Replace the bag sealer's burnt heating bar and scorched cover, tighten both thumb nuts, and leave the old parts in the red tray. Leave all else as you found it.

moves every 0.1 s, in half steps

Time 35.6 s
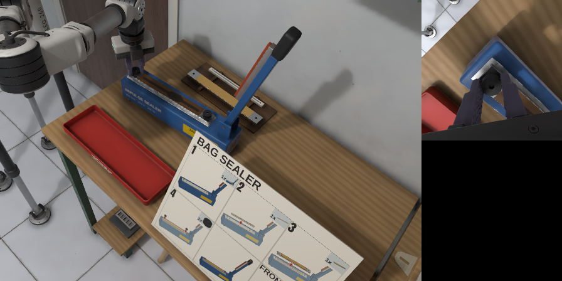C554 R467705462500600500593500537025e427628382

R500500500500452500500
R500500500500402500500e504532491
R500500500500376500500
R500500500500376500500
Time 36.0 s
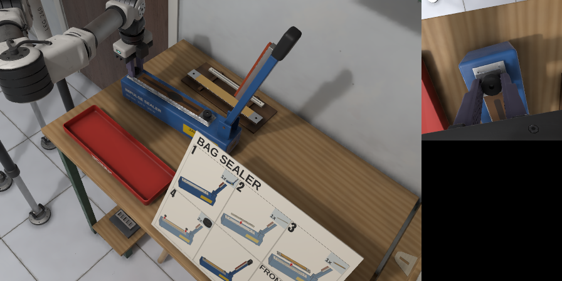C554 R467705462500600500553500585025e428632381

R500500500500374500500
R500500500499374498500
R498500501499374498500
R498500501500374500500e505532497
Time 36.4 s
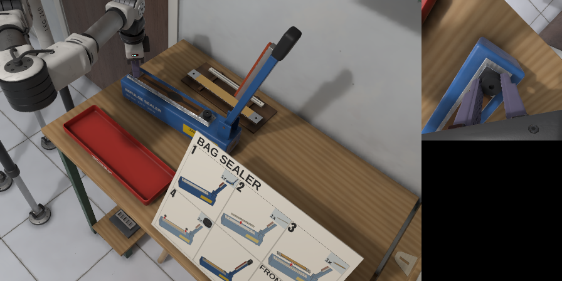C554 R467705462500600500469500595025e428638380

R498500501500374500500
R500500500500374500500
R500500500500374500500
R500500500499374498500
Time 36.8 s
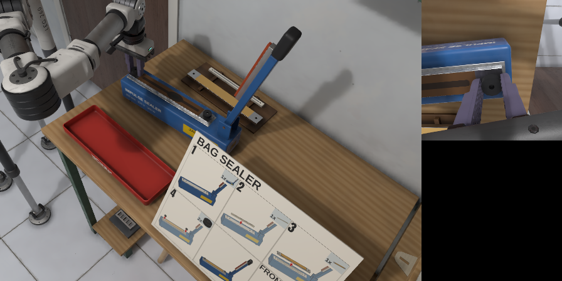C554 R467705462500600500407500537025e429643380

R500500500499374498500
R500500500499374498500
R500500500499374498500e501528496
R500500500499374498500
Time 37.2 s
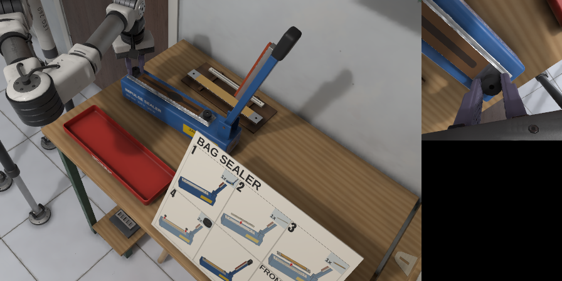C554 R467705462500600500412499453025e430647379

R500500500501374498500
R500500500501374498500
R500500500501374498500
R500500500502374499500
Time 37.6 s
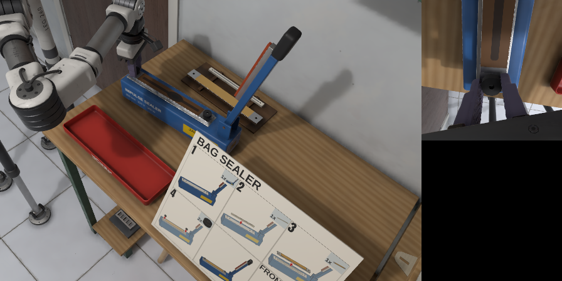C554 R467705462500600500480500402025e430651379

R500500500500374500500
R500500500502374499500e500524500
R500500500502374499500
R500500500500382500510
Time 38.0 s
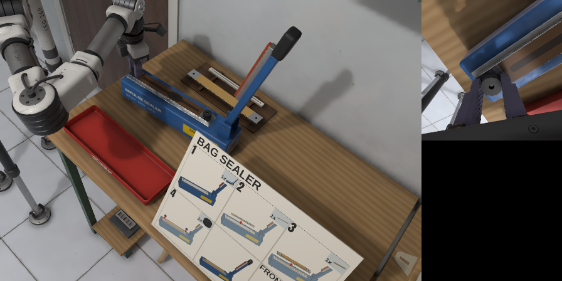C554 R467705462500600500562500421025e430655379

R501500502500422500500
hold
hold
R500500500
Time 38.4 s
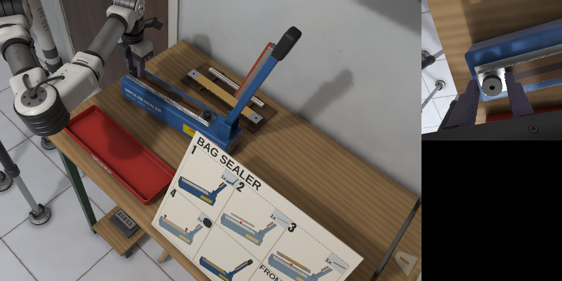C554 R467705462500600500579500438035e431656379

hold
R500500500500508500500
R500500500500548500500
R500500500500594500500
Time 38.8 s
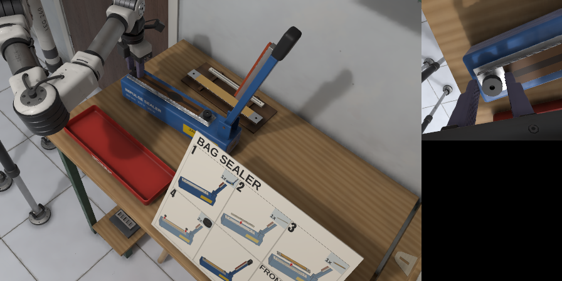C554 R467705462500600500564500423035e431655379

R499500498500620500500e498490501
R500500500500624500500
R500500500502626499500
R500500500500626500500
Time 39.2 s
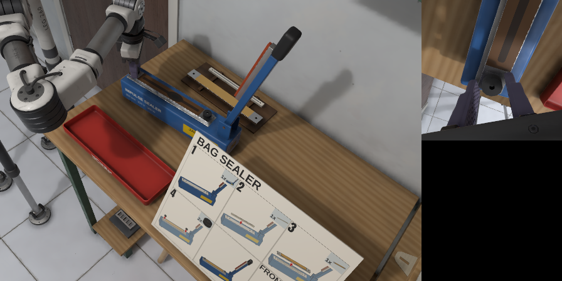C554 R467705462500600500483500401035e430653379

R500500500501626502500
R500500500501626502500
R500500500500626500500
R500498500500626500500e495484497
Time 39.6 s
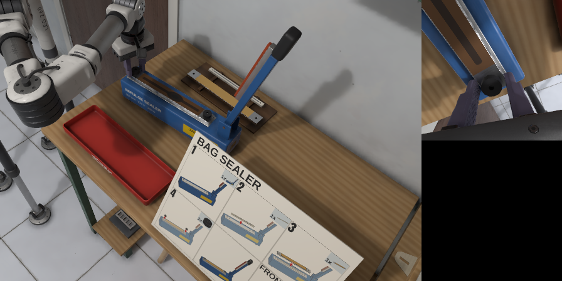C554 R467705462500600499414500450035e430648379

R501500502500626500500
R500500500500626500500
R500500500500624500500
R500500500502626499500
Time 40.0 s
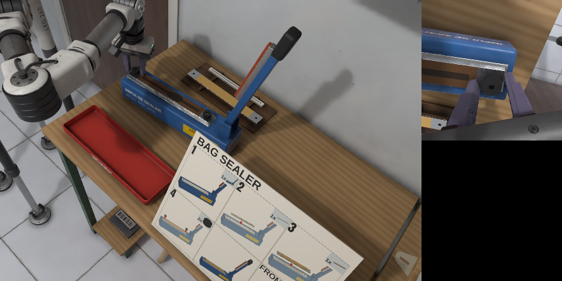C554 R467705462500600500406500534035e429644379

R500500500500626500500
R500500500500626500500e496482499
R500500500500626500500
R500500500502626499500
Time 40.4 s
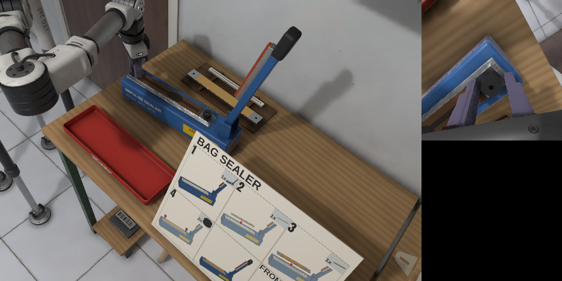C554 R467705462500600500466500594035e429640380

R500498500501626502500
R500500500501626502500
R502500499500626500500
R500500500500624500500e498474507
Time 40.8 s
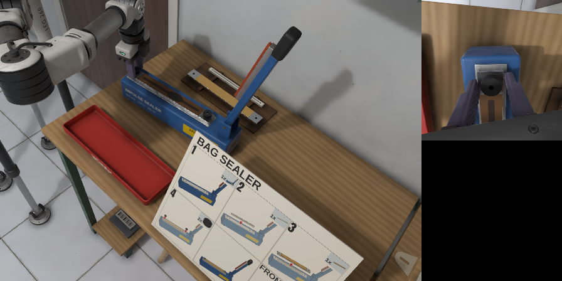C554 R467705462500600500550500587035e428633381

R500498500500624500500
R500500500501618502465
R499500498500578500500
R500500500500532500500
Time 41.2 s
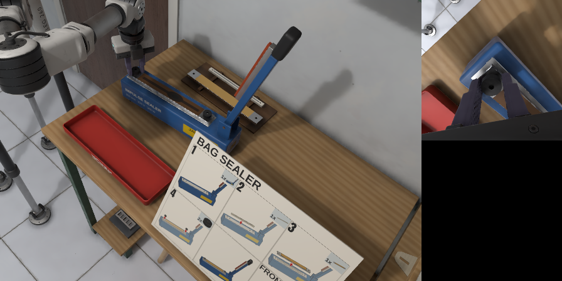C554 R467705462500600500592500539027e427628382

R500500500500506500500
R500500500500492500500
R500500500500452500500
R500500500500406500500
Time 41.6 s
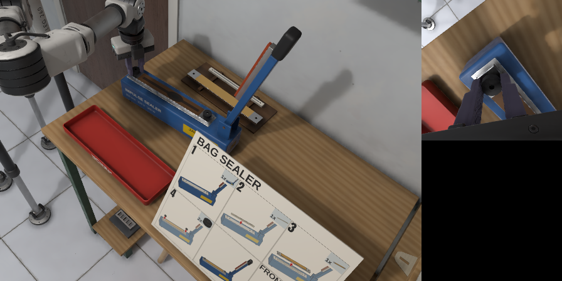C554 R467705462500600500583500555024e427629382

R500500500500380500500
R500500500500374500500e503538489
R500500500500374500500
R500500500500374500500
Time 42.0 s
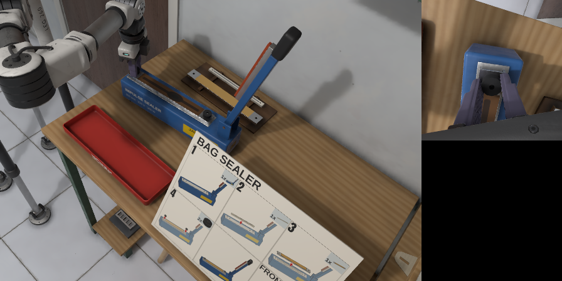C554 R467704462500600500512500599024e428636381

R500500500499374498500
R500500500499374498500
R500500500500374500500
R500500500500374500500
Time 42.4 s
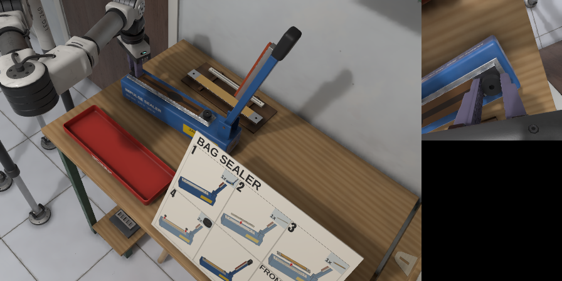C554 R467704462500600500440500580024e429640380

R500500500500374500500e503530495
R500500500500374500500
R500500500499374498500
R500500500499374498500
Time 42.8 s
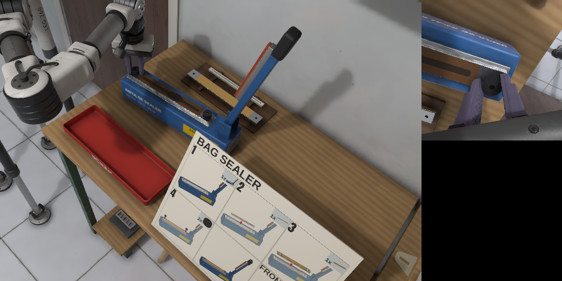C554 R467704462500600500400500494024e429646379

R500500500499374498500
R500500500499374498500
R500500500500374500500
R500500500500374500500e504528499
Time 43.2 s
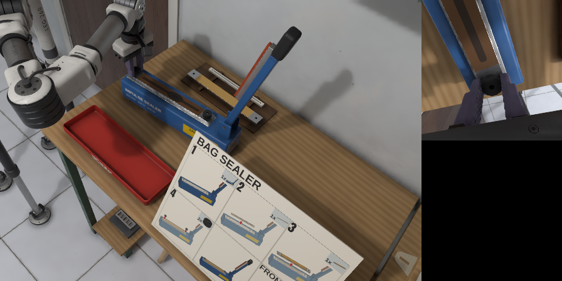C554 R467704462500600500440499420024e430649379

R500500500501374498500
R500500500501374498500
R500500500500374500500
R500500500500374500500
